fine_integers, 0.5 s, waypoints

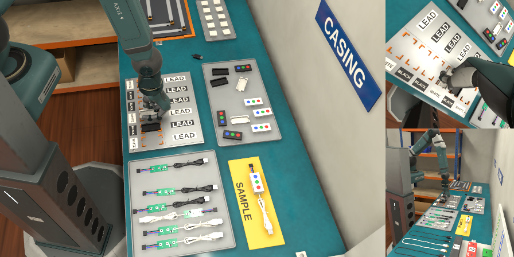R 142 -305 30, -15 58 -80, 20 -77 -60, 0, tips 43 59 112, 20 42 63, 5 46 118. Base. Camera -434 -565 846, 56 11 -82, 18 -98 -1
14227,-30534,3048,-24763,-3236,1085,0,4261,5926,11160,2028,4225,6330,483,4562,11819,0,0,0

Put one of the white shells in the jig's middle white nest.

14238,-30610,2098,-24749,-3247,1081,0,4037,5942,11196,2019,4204,6399,490,4543,11810,7,0,0
